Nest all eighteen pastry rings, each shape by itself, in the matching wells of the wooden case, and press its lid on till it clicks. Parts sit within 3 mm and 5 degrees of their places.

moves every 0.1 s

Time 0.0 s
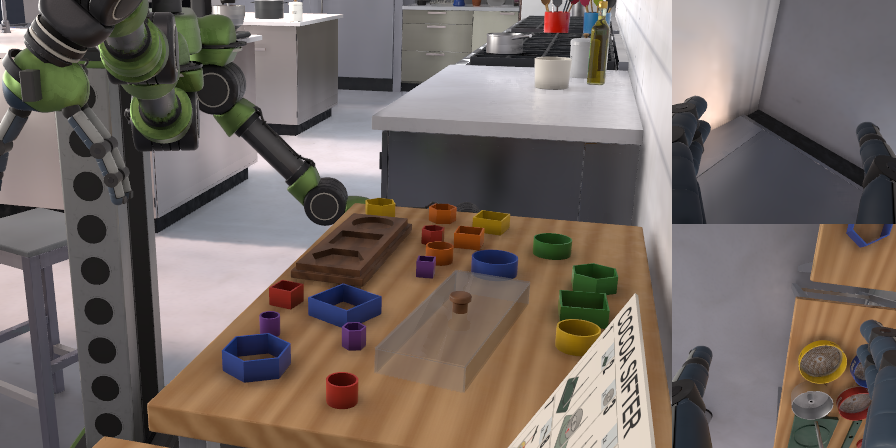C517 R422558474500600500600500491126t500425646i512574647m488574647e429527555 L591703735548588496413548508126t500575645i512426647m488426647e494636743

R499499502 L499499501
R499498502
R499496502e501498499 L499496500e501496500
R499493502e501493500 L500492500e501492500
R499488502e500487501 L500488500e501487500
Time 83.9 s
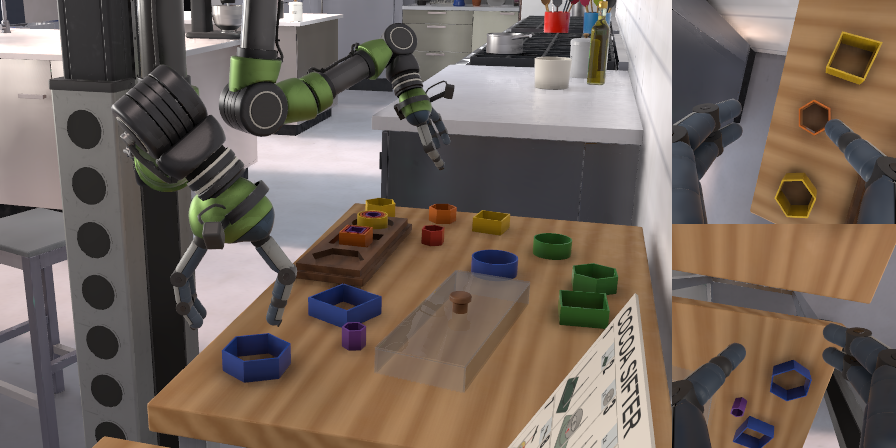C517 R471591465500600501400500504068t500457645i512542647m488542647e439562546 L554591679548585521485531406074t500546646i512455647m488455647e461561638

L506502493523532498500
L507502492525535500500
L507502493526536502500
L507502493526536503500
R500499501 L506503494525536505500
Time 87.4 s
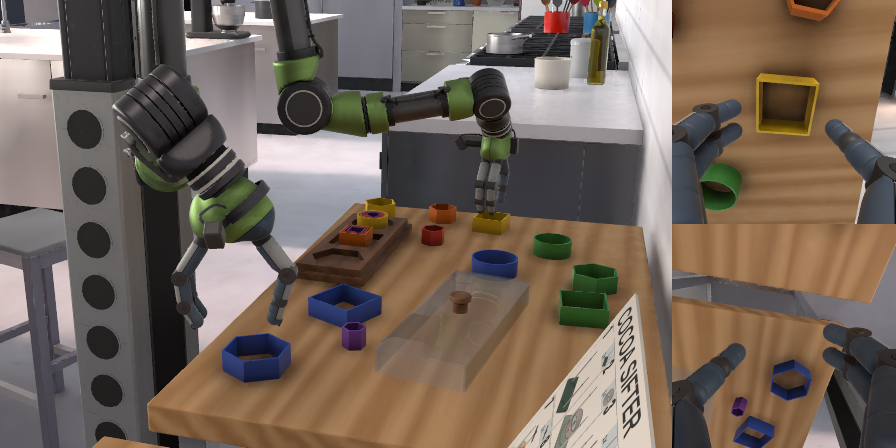C517 R471591465500600501400500504068t500457645i512542647m488542647e439562546 L579613657500600500547500588074t500546646i512455647m488455647e485562646

L498518503
L499518502t500498500i500502500m500502500
L499515501t500495500i500504500m500504500
L499510500t500497500
L499505500t500495500i500505500m500505500
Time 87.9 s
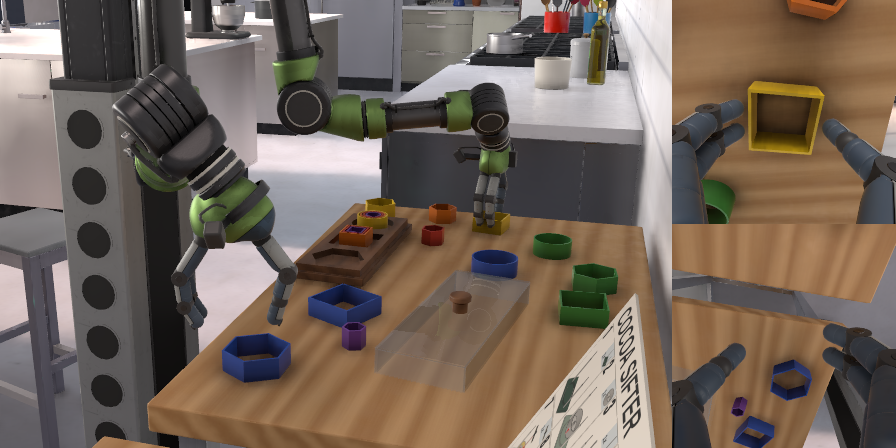C517 R471591465500600501400500504068t500457645i512542647m488542647e439562546 L579619658500600500547500588068t500543646i512458647m488458647e485562646

Lt500495500i500505500m500505500
Li500505500m500505500
Lt500495500i500505500m500505500
Lt500491498i500507499m500507499
Lt500482496i500513498m500513498
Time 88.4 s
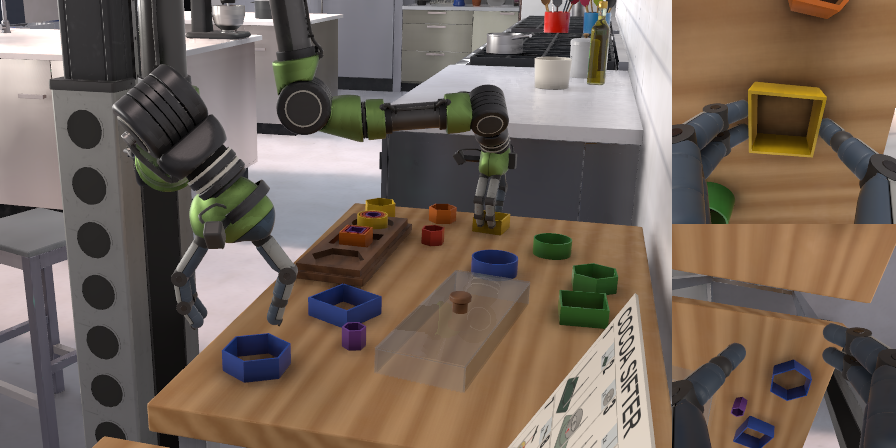C517 R471591465500600501400500504068t500457645i512542647m488542647e439562546 L579620658500600500547500588057t500537646i512463647m488463647e485562646

Lt500478494i500516497m500516497
L499498501t500483497i500514498m500514498
L499489501t500485497
L497478500500501500500t500488498i500512498m500512498
L490466495500505500500t500489499i500510499m500511499
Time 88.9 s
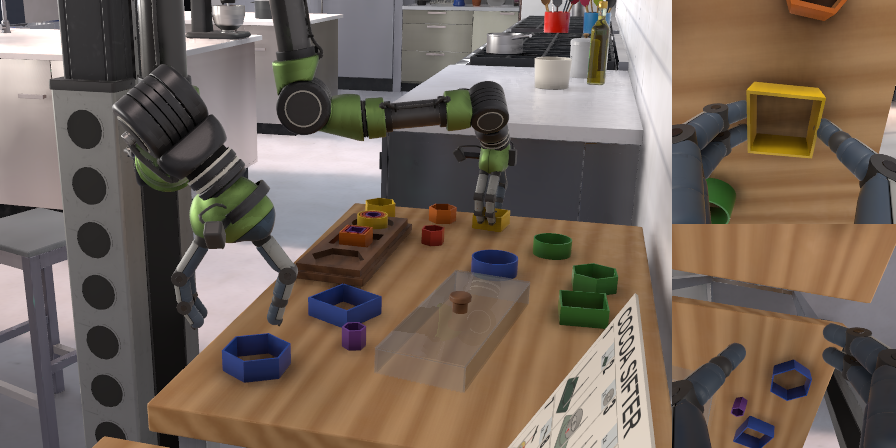C517 R471591465500600501400500504068t500457645i512542647m488542647e439562546 L579617658500600500547500588054t500535645i512464646m488464646e484562646

L479461489500512500500t500490499m500510499
L463466480500521500500t500490499
L449475474500529500500i500509499m500509499
L440484469500534500500t500490499i500508499m500508499
L436489467500537500500
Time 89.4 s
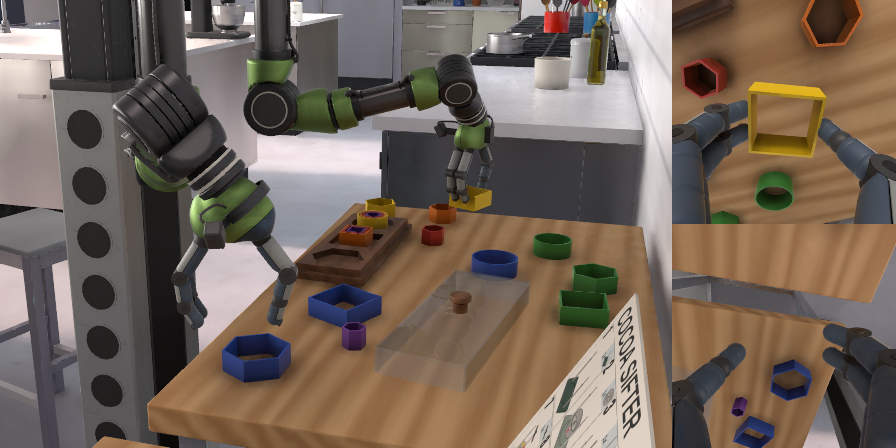C517 R471591465500600501400500504068t500457645i512542647m488542647e439562546 L564605650500600500571500570055t500536645i512464646m488464647e467562647

L435493466500538500500t500491499
L435496466499538500500
L435499466499538501500i500507499m500507499
L435501466499538501500
L435503466499538501500
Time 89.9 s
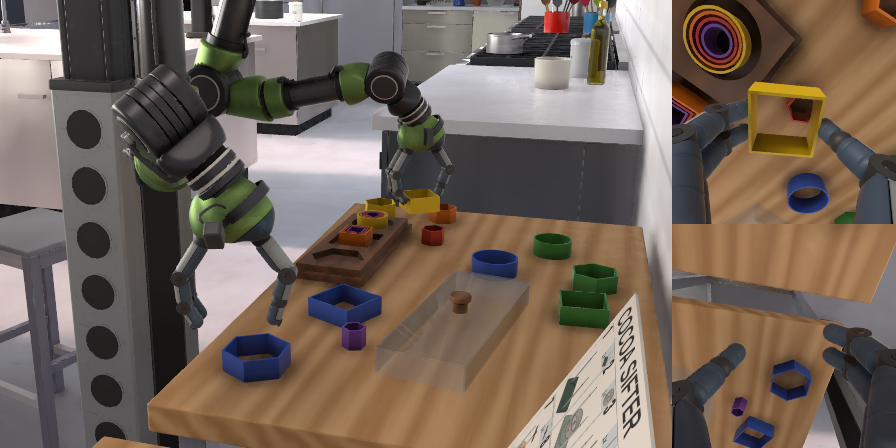C517 R471591465500600501400500504068t500457645i512542647m488542647e439562546 L537603636500600501597500523055t500537645i512464646m488464647e438555657

L436504466499537500500
L440506469499535500500
L447507472499531501500
L459508479499524501500
L471507485499517501500
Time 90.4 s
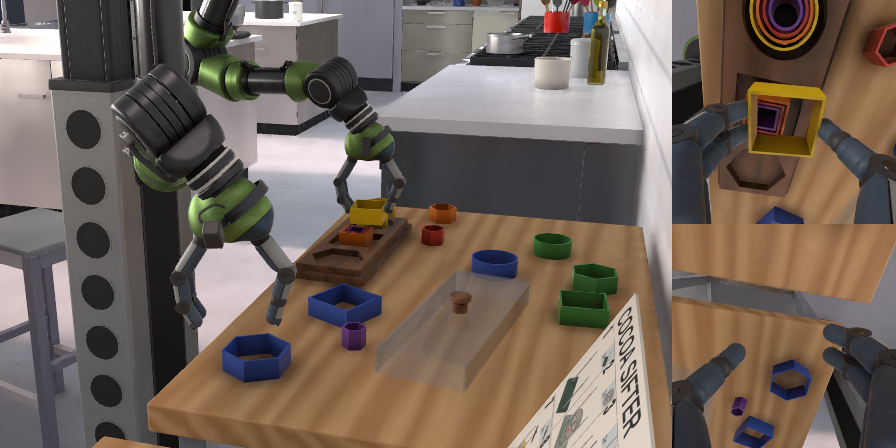C517 R471591465500600501400500504068t500457645i512542647m488542647e439562546 L513605623500600501597500475055t500537645i512464646m488464647e430544681

L483505491499510501500
hold
hold
L499500500499500500500
L499500500
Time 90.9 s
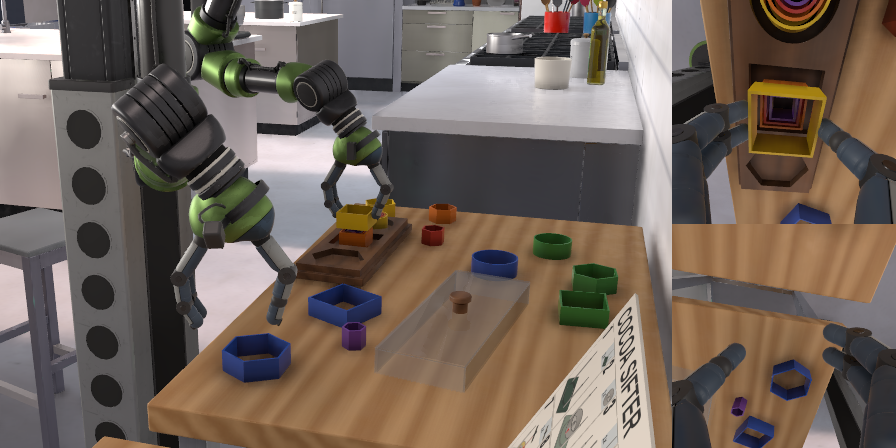C517 R471591465500600501400500504068t500457645i512542647m488542647e439562546 L509606621500600501594500467055t500537645i512464646m488464647e431543687

hold
hold
hold
L500507500
L500515500
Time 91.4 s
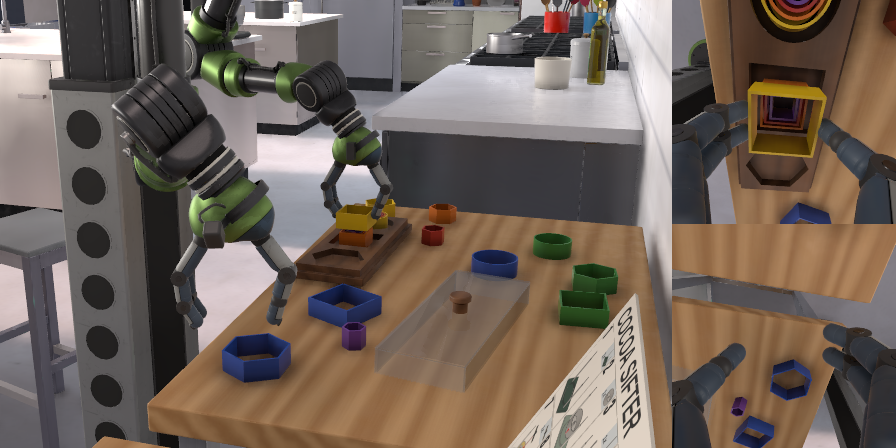C517 R471591465500600501400500504068t500457645i512542647m488542647e439562546 L509607621500600500594500467055t500537645i512464646m488464647e431542687

L500521501
L500522501
L500519501
L500514500
L500509500
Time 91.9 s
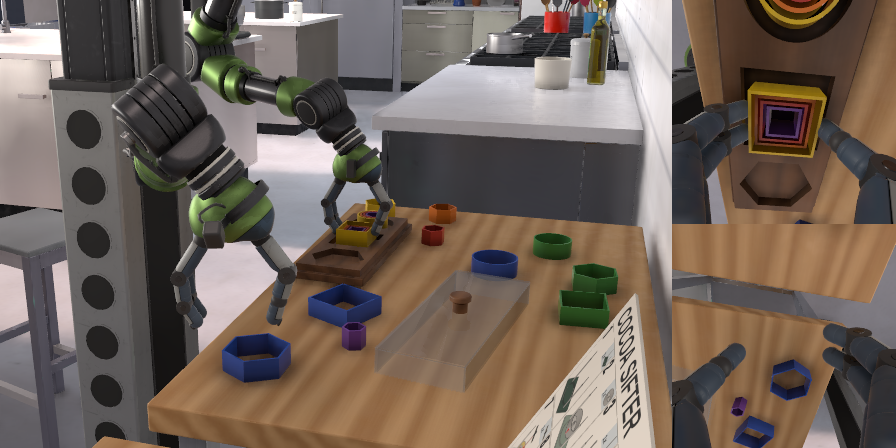C517 R471591465500600501400500504068t500457645i512542647m488542647e439562546 L509615621500600500595500467055t500537645i512464646m488464647e432543686

L500505500t500493499i500505499m500505499
Lt500498500i500502500m500502500
Lt500501500i500499500m500499500
Lt500502500i500498500m500498500
Lt500503500i500497500m500497500
Lt500504500i500496500m500496500
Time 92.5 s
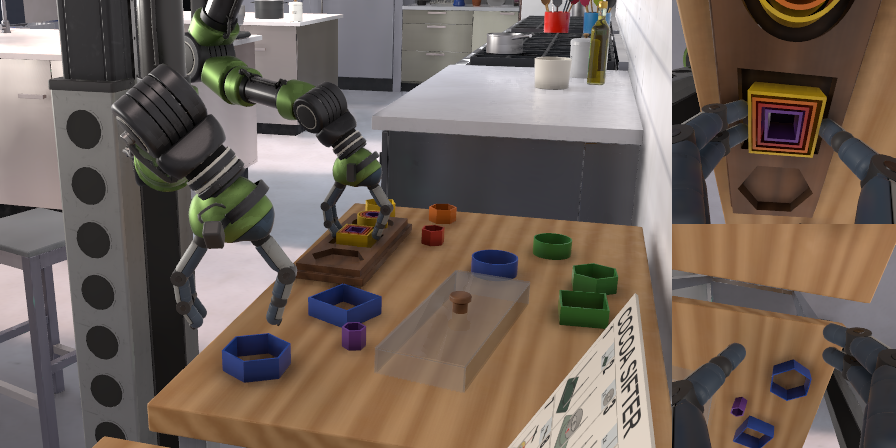C517 R471591465500600501400500504068t500457645i512542647m488542647e439562546 L509616621500600500594500467060t500539646i512462646m488462647e432543686

Lt500506500i500495500m500495500
hold
Li500497500m500497500
hold
L500499501
L500490501
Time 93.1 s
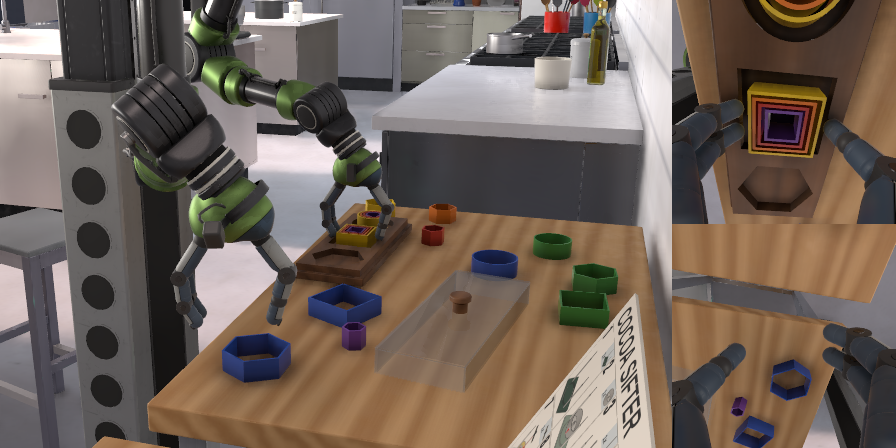C517 R471591465500600501400500504068t500457645i512542647m488542647e439562546 L509616621500600500594500467070t500545646i512457647m488457647e432543686

L499480499
L499472490500498500500
L499472478500495500500t500496500i500504500m500504500
L499480460500490500500t500488500i500512500m500512500
L499490444500485500500t500488500i500512500m500512500
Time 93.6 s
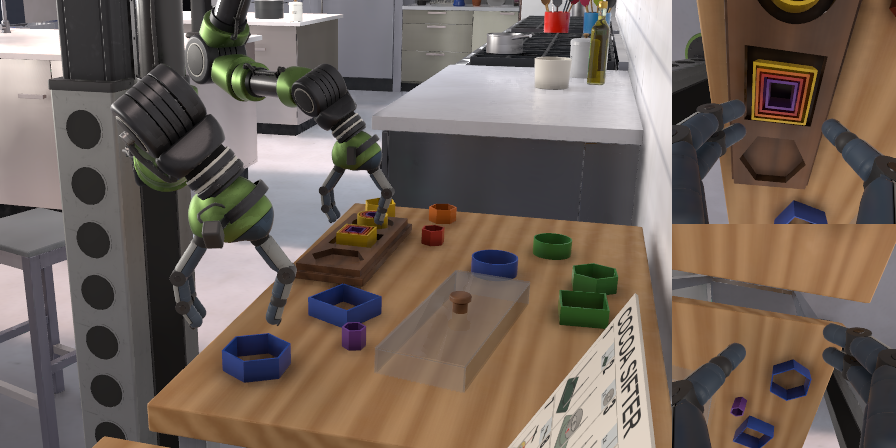C517 R471591465500600501400500504068t500457645i512542647m488542647e439562546 L509607615500600500596500472063t500541646i512460647m488460647e441546689

L498496433500482500500t500497500i500502500m500502500
L497499428500481500500t500487497i500510498m500510498
L496500427500481500500t500497500i500502500m500502500
L496501428500482500500t500487497i500511498m500511498
L496501428500482500500t500502501i500500501m500500501
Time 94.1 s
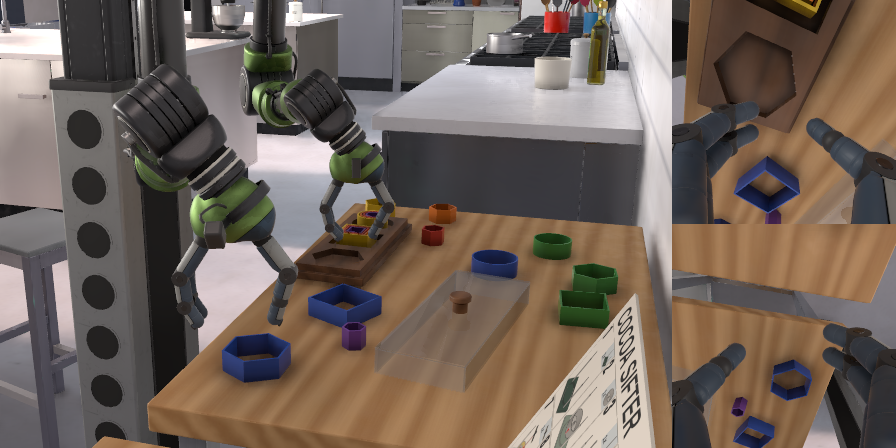C517 R471591465500600501400500504068t500457645i512542647m488542647e439562546 L508607586501600500600499498040t500528645i512471646m488471646e466559669

L497501429500482501500
L497502429500481501500
L497502429500481501500
L497503429500481500500
L497503429500482500500
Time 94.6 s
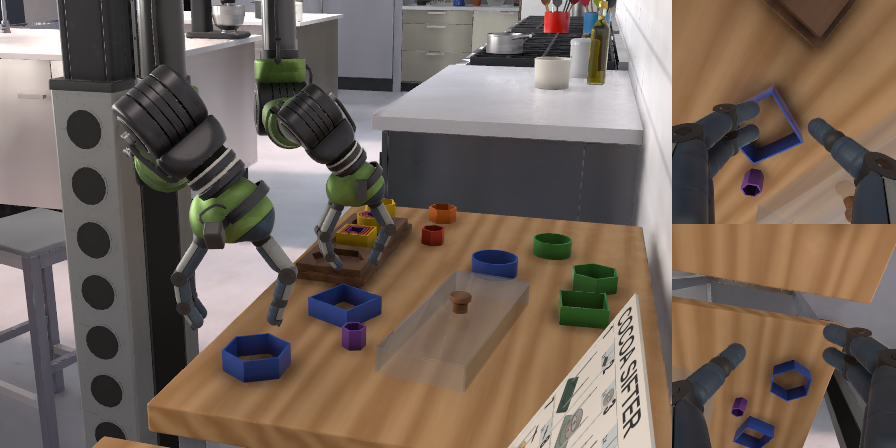C517 R471591465500600501400500504068t500457645i512542647m488542647e439562546 L507608556500600501597500525042t500530645i512471647m488471647e475562636

L497504430500482500500
L497505431499482500500
L497506436499483500500
L498507444499485500500
L498506457499488500500
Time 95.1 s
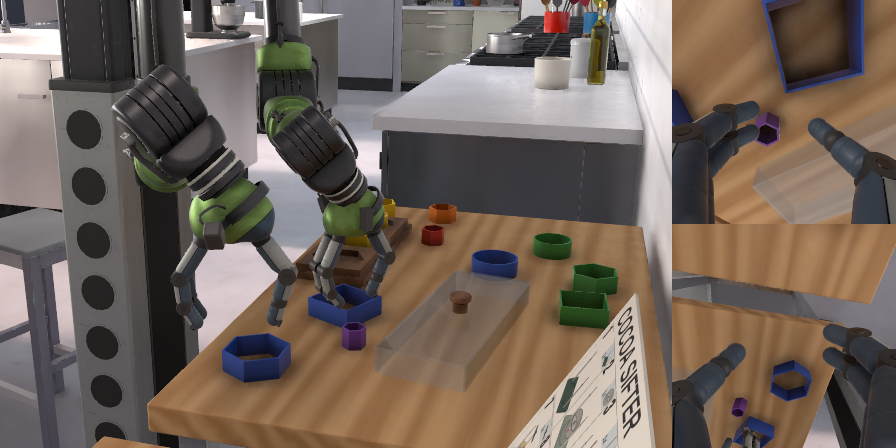C517 R471591465500600501400500504068t500457645i512542647m488542647e439562546 L505611528500600501588500548042t500530645i512471647m488471647e478553605

L499505470499492500500
R499499502 L499502484
L499501494500498500500
hold
hold
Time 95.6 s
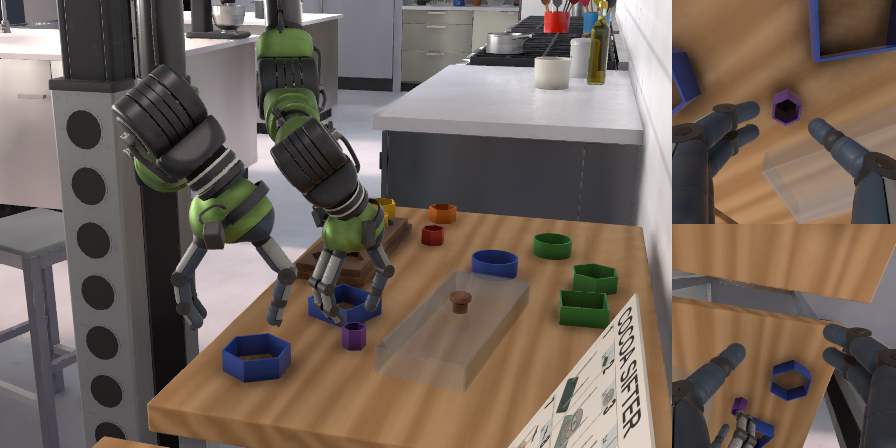C517 R471591465500600501400500504068t500457645i512542647m488542647e439562546 L505612520500600501584500555042t500530645i512471647m488471647e479547595

hold
hold
L501506502
L503513503499499500500
L503518503
L502518503m500501500
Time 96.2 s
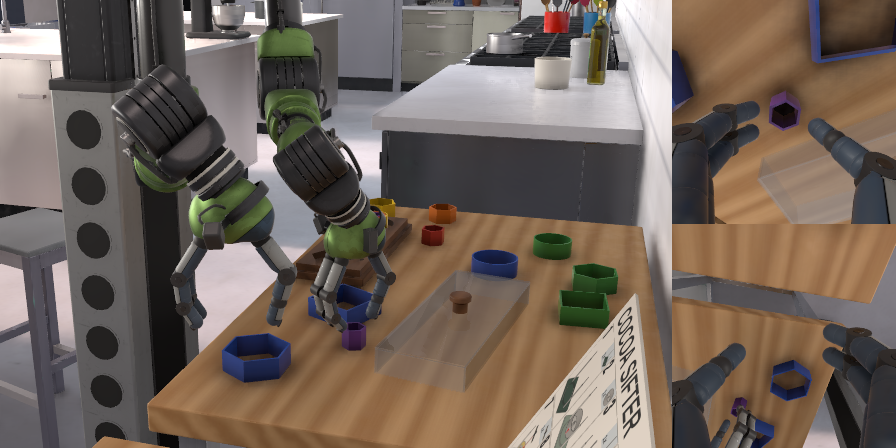C517 R471591465500600501400500504068t500457645i512542647m488542647e439562546 L506616520500600500583500555042t500530645i512471647m488471647e480547595

L500515502t500496499i500504499m500504499
L499510501t500498500i500502500m500502500
Lt500494499i500505499m500504499
L499501501t500501500i500499500m500499500
Lt500501500i500500501m500500501
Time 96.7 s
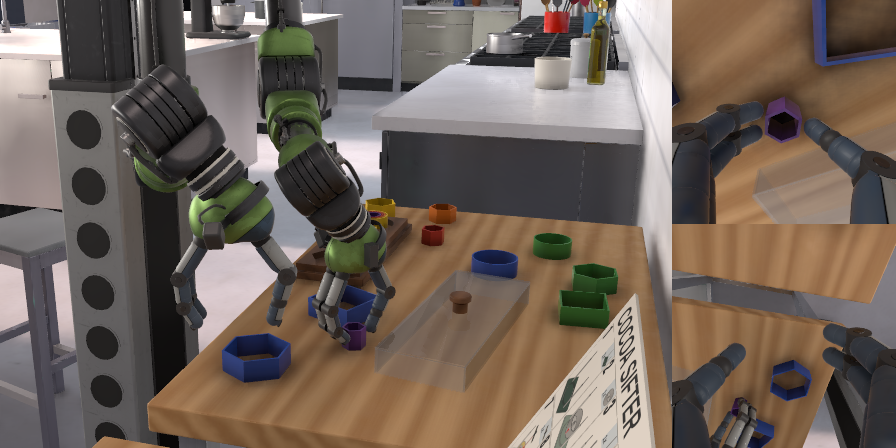C517 R471591465500600501400500504068t500457645i512542647m488542647e439562546 L506620520500600500583500555037t500528645i512473646m488473646e480547594

Lt500498501i500503501m500503501
Lm500504500
Li500506500m500506500
Lt500495500i500506500m500506500
Lt500496499i500503499m500503499
Lt500488496i500509497m500509497
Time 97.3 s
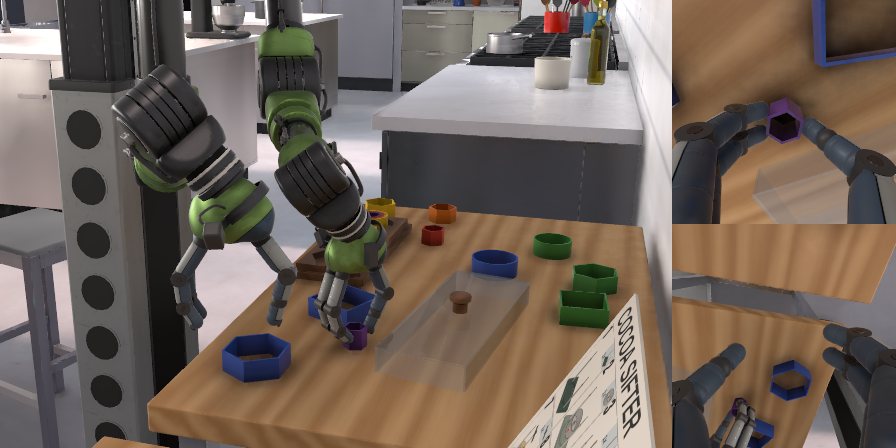C517 R471591465500600501400500504068t500457645i512542647m488542647e439562546 L506620520500600500583500555027t500523646i512479647m488479647e480547595

L500498501t500481493i500515495m500514495
L500489501i500515495
L499479503t500485495i500516495m500508498
L498470511500502500500t500488496m500506498
L497467524500504500500t500491497i500511496m500504499
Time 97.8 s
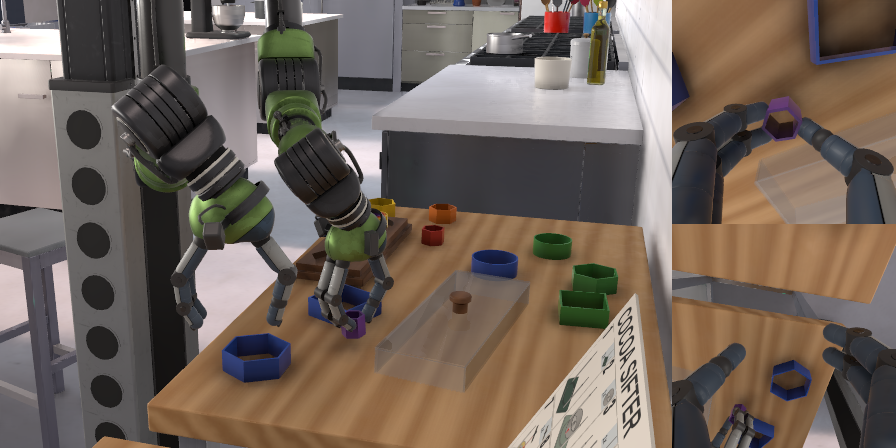C517 R471591465500600501400500504068t500457645i512542647m488542647e439562546 L506615521500600500584500555020t500519644i512479647m488484645e480548597

L496472541500506500500t500492497i500510497
L495481556500508500500i500511496m500504499
L495489566500509500500i500512496m500503499
L494493570501510500500
L494495571501511500500
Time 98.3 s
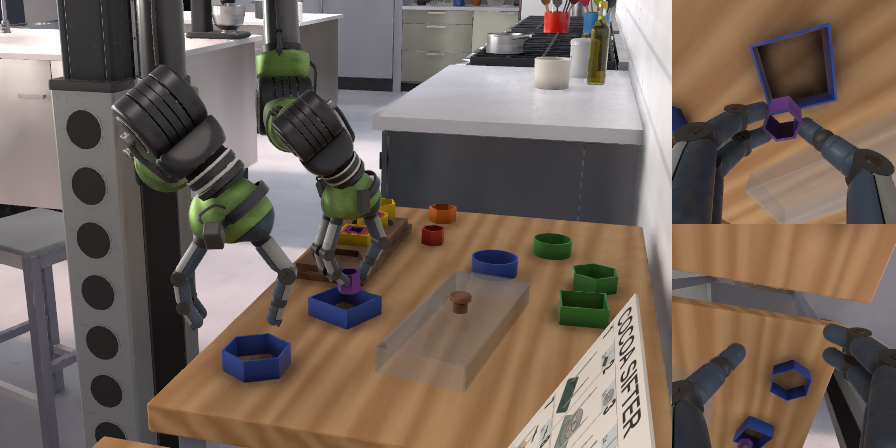C517 R471591465500600501400500504068t500457645i512542647m488542647e439562546 L505607542500600499589501545021t500520644i512479647m488483645e477559620

L494496571501511500500
L494498570501511500500
L494499570501510500500
L494499570500510500500
L494500570500510500500
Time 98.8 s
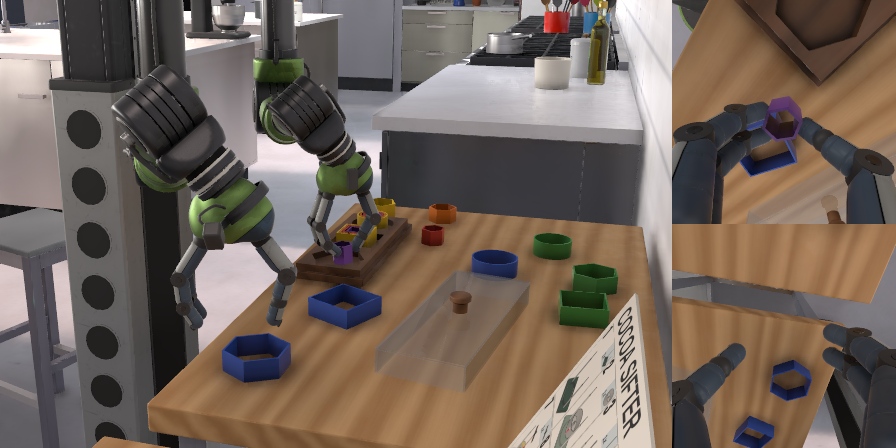C517 R471591465500600501400500504068t500457645i512542647m488542647e439562546 L503606571500600500595500531021t500519644i512479647m488483645e472562650

L494500565500510499500
L495501557500509499500
L496501544500507500500
L497501532501504500500
L498501518501502500500
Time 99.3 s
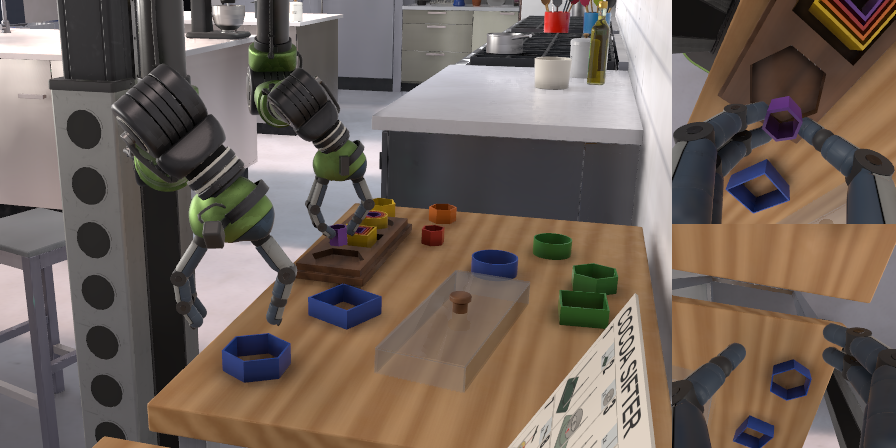C517 R471591465500600501400500504068t500457645i512542647m488542647e439562546 L501606593500600500598500520021t500519644i512479647m488483645e467558674

hold
hold
hold
L500500501500494501500
L501501502499488503500
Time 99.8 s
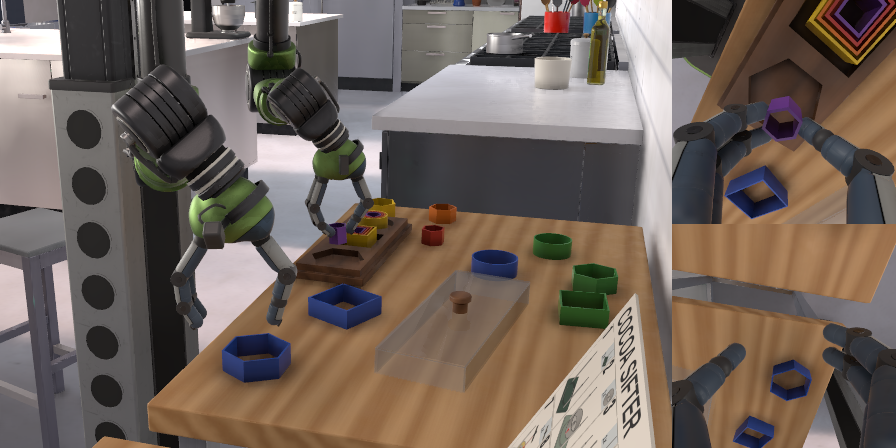C517 R471591465500600501400500504068t500457645i512542647m488542647e439562546 L501606595500600500598500520021t500519644i512479647m488483645e467558676

L501502501499484504500
L501503501499483505500
L501507501500488504500
L500512501
L500518501t500492498i500513496
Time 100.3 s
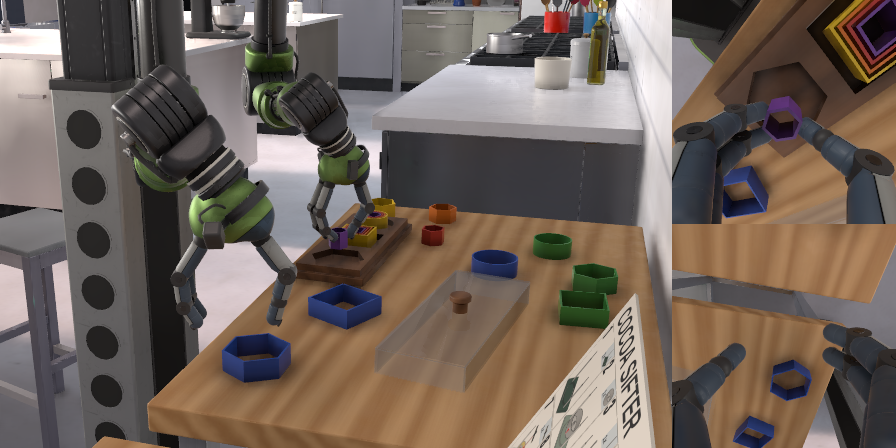C517 R471591465500600501400500504068t500457645i512542647m488542647e439562546 L501609596494600499592506539021t500519644i512479647m488483645e466559672

L499521501
L499519501
L499515501
L500509500i500512496m500502500
L500505500t500494498i500509497m500501500
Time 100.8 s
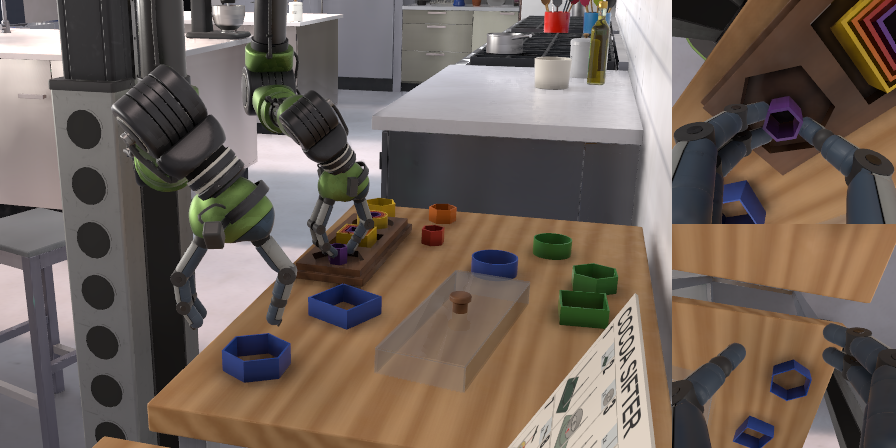C517 R471591465500600501400500504068t500457645i512542647m488542647e439562546 L501616596494600499592506539021t500520645i512479646m488483646e466559672

Lt500498499i500503499
Lt500501500i500499500m500499500
Lt500502500i500498500m500498500
Lt500503500i500497500m500496500
Lt500504500i500496500m500495500
Lt500507501i500495500m500492501
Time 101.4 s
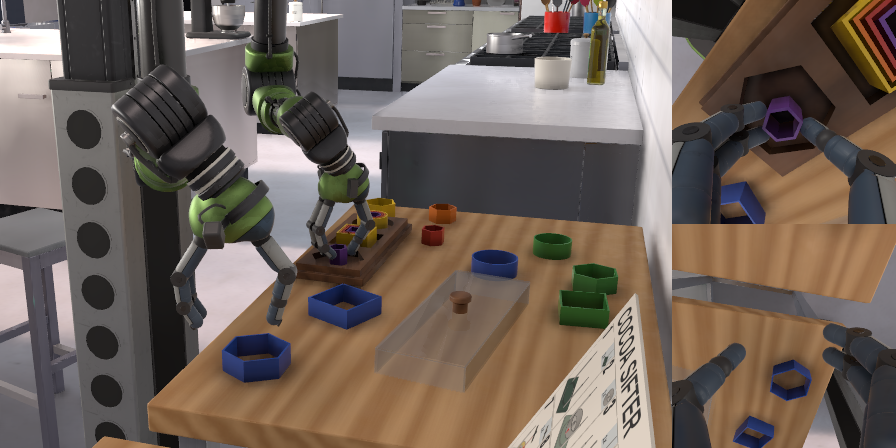C517 R471591465500600501400500504068t500457645i512542647m488542647e439562546 L501617596494600499592506539028t500523645i512476647m488480646e466559672

Lm500493501
hold
Lm500497500
L499498500m500498500
L499490501
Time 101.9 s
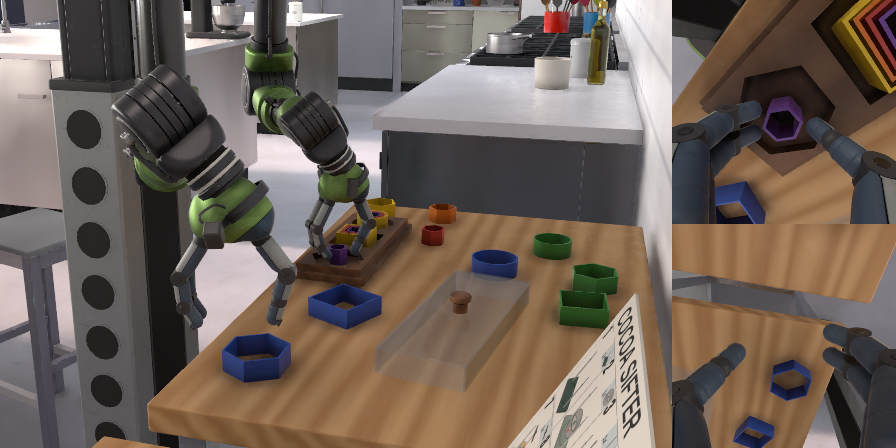C517 R471591465500600501400500504068t500457645i512542647m488542647e439562546 L501616596494600499592506539039t500529646i512472647m488473647e466559672

L501480501
L506473506500498499500
L513471513500497498500t500504500i500496500m500496500
L526479525501494498500t500507500i500493500m500493500
L538489535501492497500
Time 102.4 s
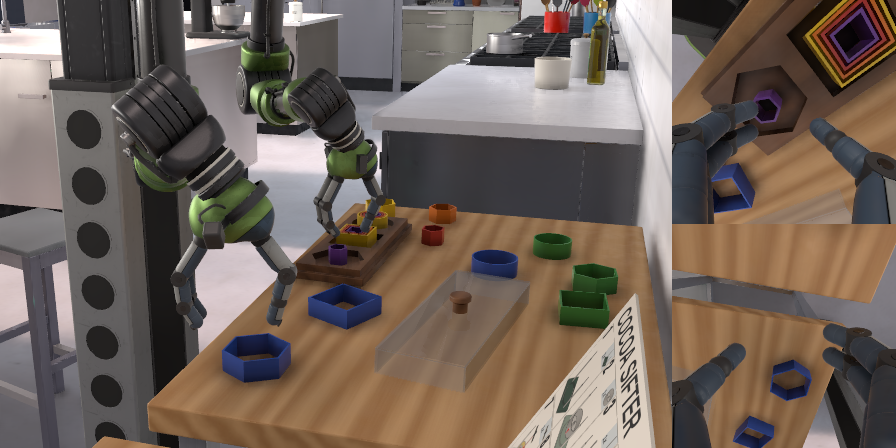C517 R471591465500600501400500504068t500457645i512542647m488542647e439562546 L507607600495600499590504543048t500533646i512468647m488468647e463558673

L546498543501491497500
L548502546501490497500
L549503546501490497500
L549504546501490497500
L550506546501490497500
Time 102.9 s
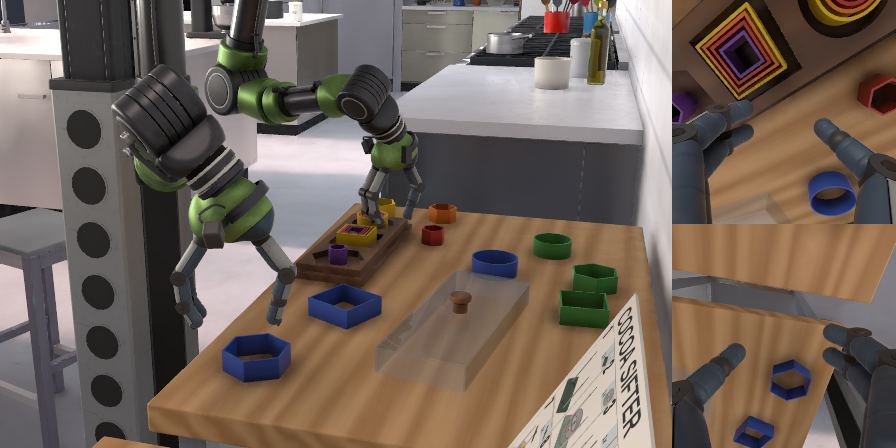C517 R471591465500600501400500504068t500457645i512542647m488542647e439562546 L527607618498600499583502555053t500536646i512465647m488466646e451557668

L550507546501490498500
L546509543501491498500
L541509538501492499500
L531510530501494499500
L522508521501495499500
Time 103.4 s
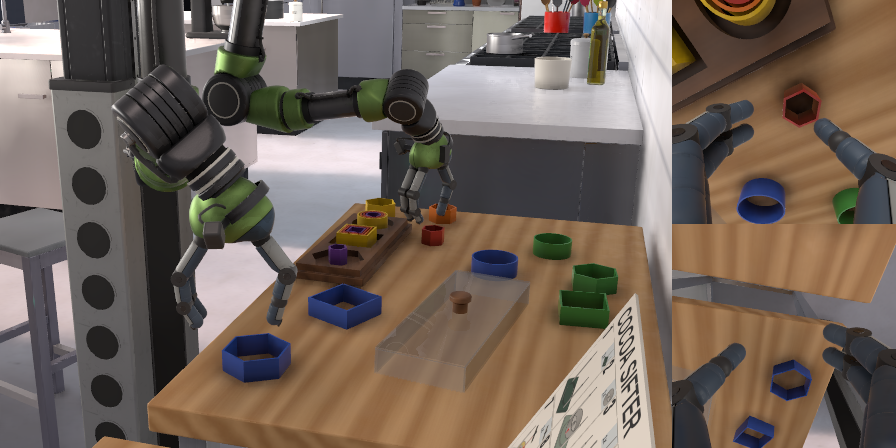C517 R471591465500600501400500504068t500457645i512542647m488542647e439562546 L545611634499600500576501565053t500536646i512465647m488466646e451560655

L513506512
hold
hold
hold
hold
L500506502
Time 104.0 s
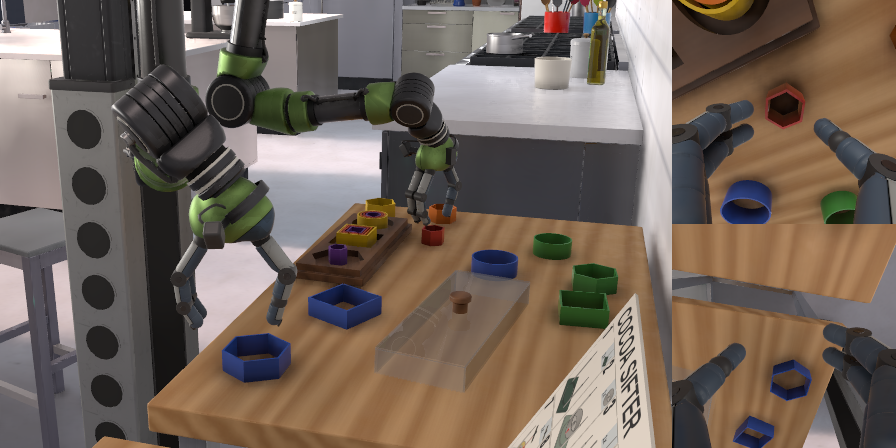C517 R471591465500600501400500504068t500457645i512542647m488542647e439562546 L547612636500600500575500566053t500536646i512465647m488466646e453560653

L500513502500499500500
L499518502
L499519501
L500515501t500496500i500503500m500503500
L499511501t500498500i500502500m500502500
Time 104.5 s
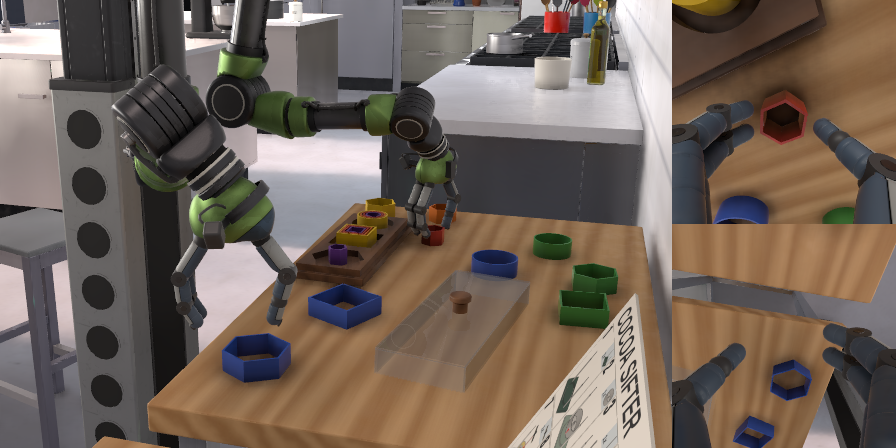C517 R471591465500600501400500504068t500457645i512542647m488542647e439562546 L547619636500600500575500567051t500534646i512466647m488466647e453560653

Lt500494499i500504499m500504499
Lt500500499i500501500m500501500
Lt500501500
Lt500497501i500504501m500503501
Li500505500m500505500
Lt500495500i500505500m500505500
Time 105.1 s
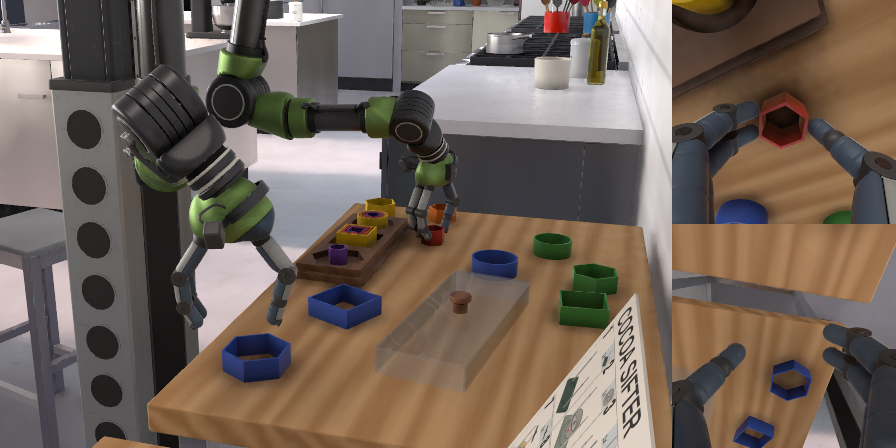C517 R471591465500600501400500504068t500457645i512542647m488542647e439562546 L547620636500600500575500567041t500530646i512471647m488471647e453560653

Lt500495500i500505500m500505500
Lt500493498i500505499m500505499
Lt500486495i500511497m500510497
L500498500t500481494i500515496m500514496
L500490500t500485495i500513496m500512496
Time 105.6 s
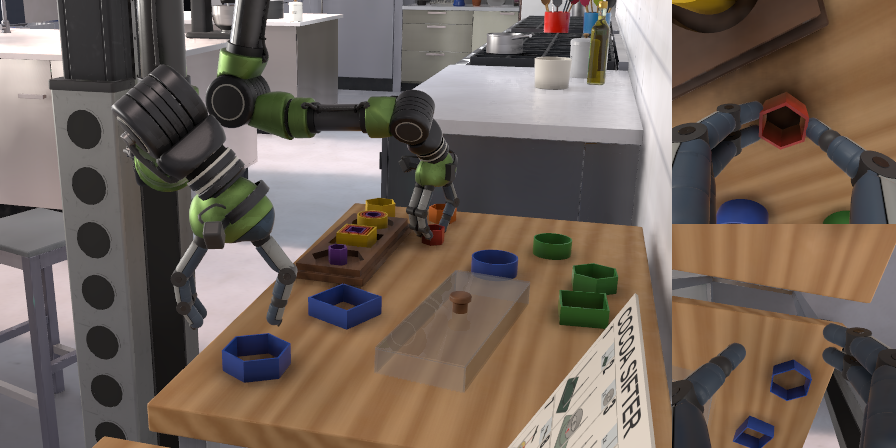C517 R471591465500600501400500504068t500457645i512542647m488542647e439562546 L547620636500600500575500567034t500525645i512474647m488474646e453560653

L499479500m500513497
L493467495500502500500t500487496m500512497
L485461488500505500500i500512497
L472465477500509500500m500511497
L461474467500513500500
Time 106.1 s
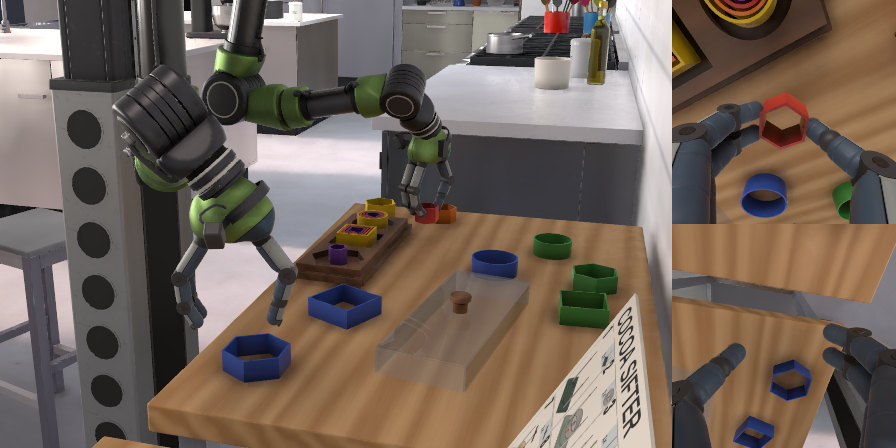C517 R471591465500600501400500504068t500457645i512542647m488542647e439562546 L542607631500600501579499562034t500526645i512474646m488474646e451559656

L453483460500515500500t500488497
L449490456499517500500
L448495455499517501500
L448498455499518501500
L448501455499517501500
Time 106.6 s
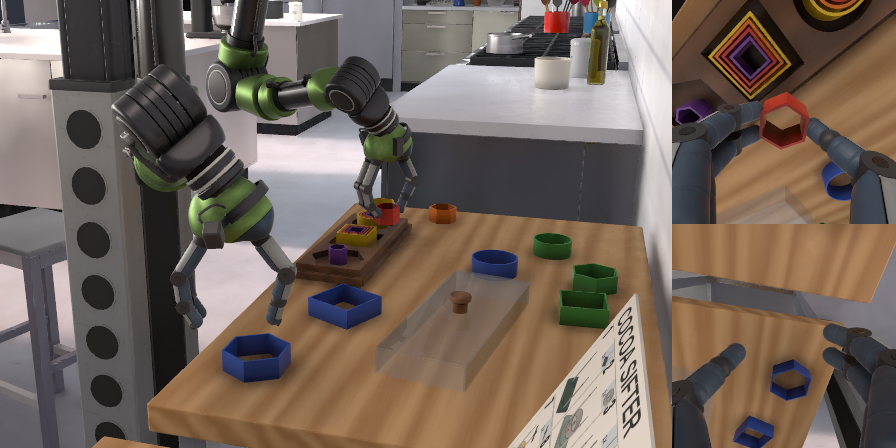C517 R471591465500600501400500504068t500457645i512542647m488542647e439562546 L521603613501600501591499541035t500526645i512474646m488474646e451556672

L448503455499517501500
L452506458499516501500
L457507463500514501500i500511497m500510498
L467508472500511501500
L476507480500508501500
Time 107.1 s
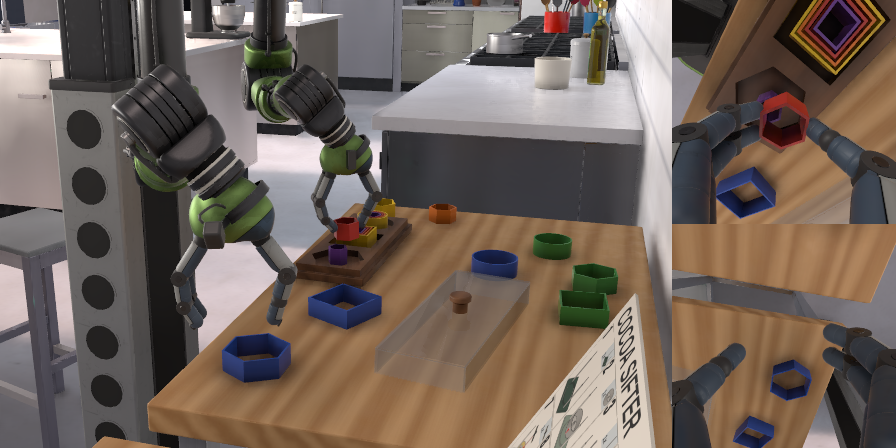C517 R471591465500600501400500504068t500457645i512542647m488542647e439562546 L503605598501600501598499522035t500526645i512474646m488474646e465557677

L486505488t500488497
L493503494499502501500i500510497
Lt500489497
L499500500
hold
hold
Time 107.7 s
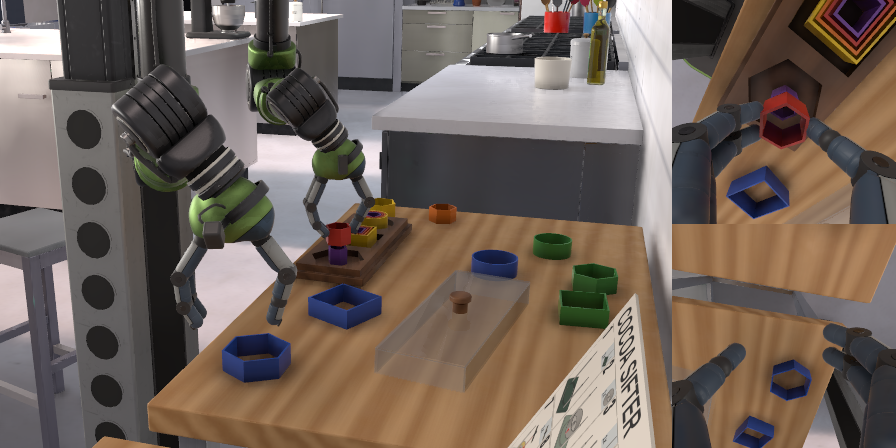C517 R471591465500600501400500504068t500457645i512542647m488542647e439562546 L501606595500600500598500519035t500526645i512474646m488474646e467557676

L499501502499499501500
L499504502498499502500
L499508502
L499513502
L499518501
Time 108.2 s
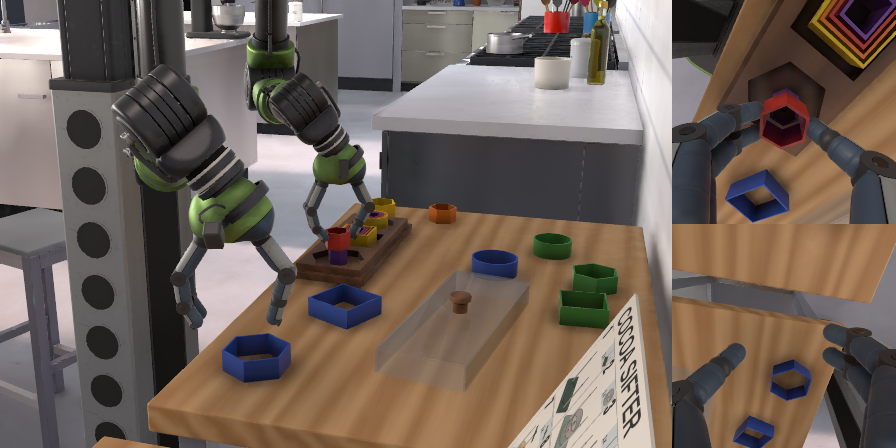C517 R471591465500600501400500504068t500457645i512542647m488542647e439562546 L500609596498600499598502520035t500526645i512474646m488474646e466557677

L500520501
L500518500
L500514500
L499509500
L499505500t500491498i500508498m500507498
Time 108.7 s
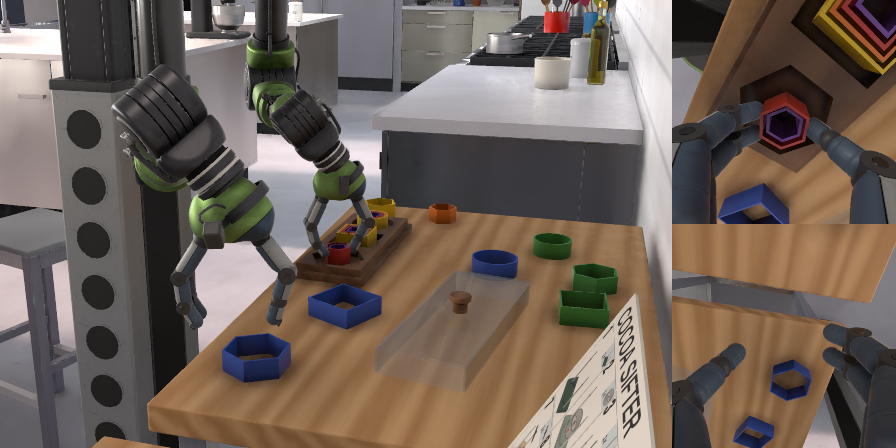C517 R471591465500600501400500504068t500457645i512542647m488542647e439562546 L500616596498600498598502520035t500526645i512474646m488474646e466557677

Lt500497499i500503499m500503499
L500501501t500501500i500499500m500499500
Lt500502500i500498500m500498500
Lt500503500i500497500m500497500
Lt500504500i500496500m500496500
Lt500506500i500495500m500495500
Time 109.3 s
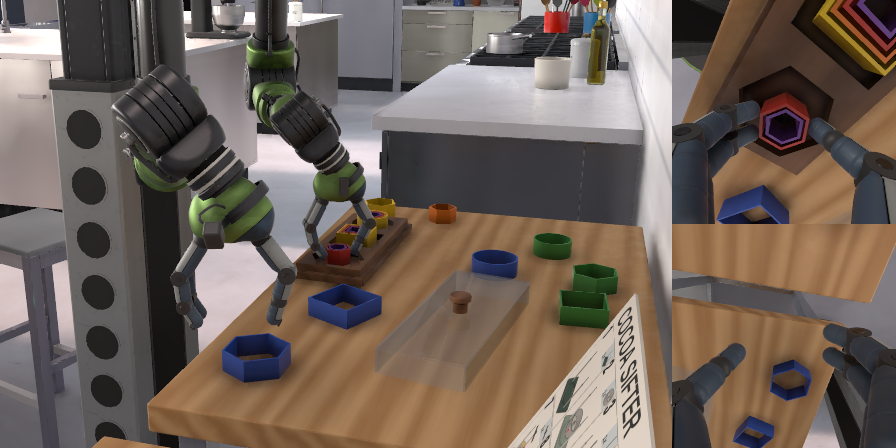C517 R471591465500600501400500504068t500457645i512542647m488542647e439562546 L501616596498600498598502520043t500530645i512470646m488470646e466557678

hold
hold
hold
L499498500
L499490500
L501480500
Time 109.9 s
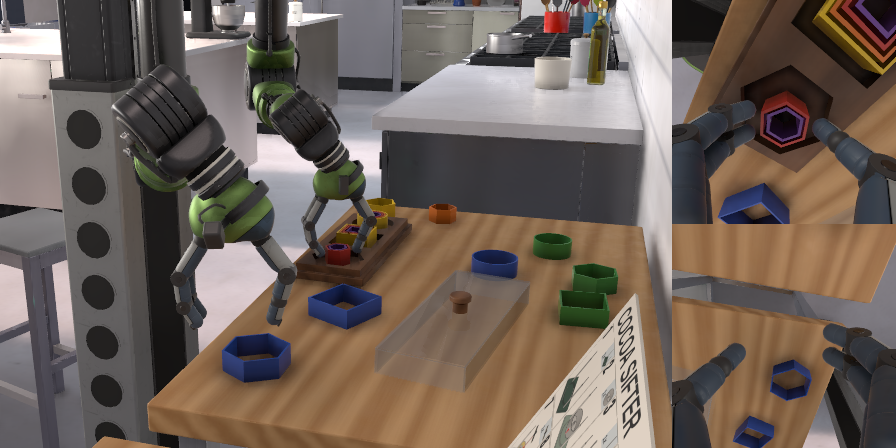C517 R471591465500600501400500504068t500457645i512542647m488542647e439562546 L500615596498600498598502520050t500534645i512467646m488467646e466557678

L507472497500501500500
L516471492500502500500t500505500i500495500m500495500
L531479483501504499500t500513500i500487500m500487500
L544489476501506499500t500516500i500484500m500484500
L554496470501507499500i500487500
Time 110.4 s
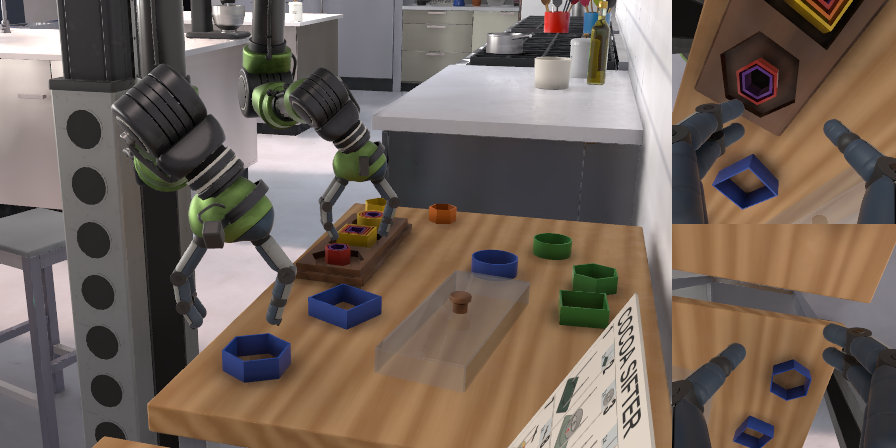C517 R471591465500600501400500504068t500457645i512542647m488542647e439562546 L511606590498600499599502515075t500547645i512455647m488455647e465559670

L558499468501508499500
L559500468501508498500
L559501468500508498500
L559501469500508498500
L559501469500508499500
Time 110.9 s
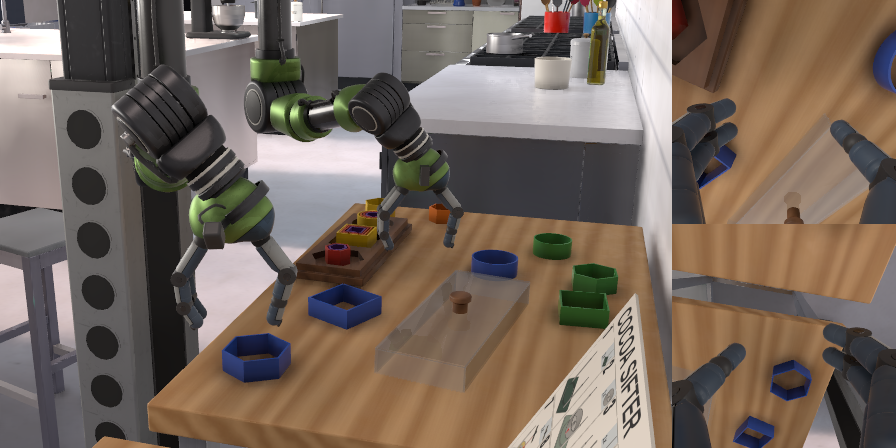C517 R471591465500600501400500504068t500457645i512542647m488542647e439562546 L536607576499600501600501504083t500551645i512450647m488451646e471562649

L559502469500508499500
L559502468499508499500
L558502468499508499500
L558502468499508499500
L558503469499508499500
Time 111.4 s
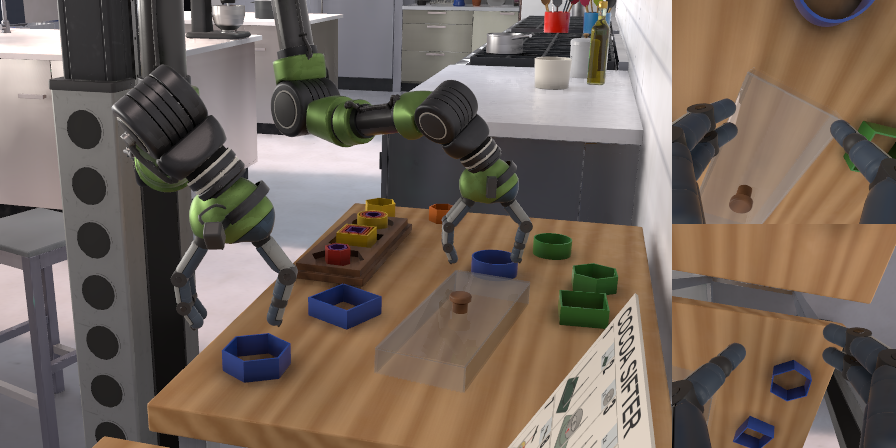C517 R471591465500600501400500504068t500457645i512542647m488542647e439562546 L561608562499600501600501492083t500551645i512450647m488451646e486560630

L558504469499508499500
L558505469499508499500
L557506469499508499500
L553506471500507499500
L546507474500506499500
